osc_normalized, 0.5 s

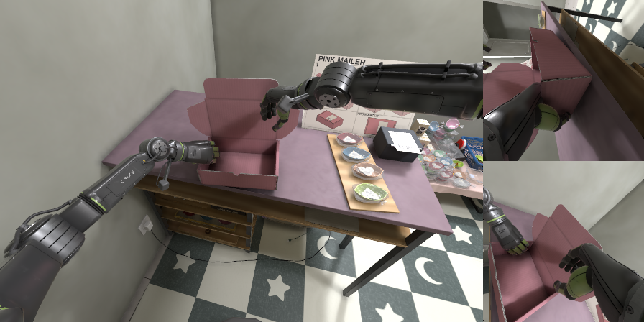R 583 -54 1025, 21 15 -97, 79 56 26, 28, tips 15 26 125, 21 69 125, 3 69 125, -12 69 122, -27 71 109. L 631 156 829, 73 -3 -68, 4 100 0, 4, tips 17 -43 123, 21 -61 124, 4 -62 124, -12 -62 121, -27 -61 109. Base. Head 3 46. Camera 77 4 1368, 71 3 -71, 5 -100 0

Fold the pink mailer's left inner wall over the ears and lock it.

[0.243, 0.130, 0.466, 0.360, -0.352, -0.592, 0.41, 0.000, 0.000, 0.000, 0.000, 0.000, 0.000, 0.000, 0.000, 0.000, 0.000, 0.000, 0.000, 0.000, 0.000, 0.000, 0.124, -0.060, -0.037, 0.004, 0.009, -0.114, 1.00, 0.000, 0.000, 0.000, 0.000, 0.000, 0.000, 0.000, 0.000, 0.000, 0.000, 0.000, 0.000, 0.000, 0.000, 0.000, 0.000, 0.000, 0.000, 0.000, 0.000]
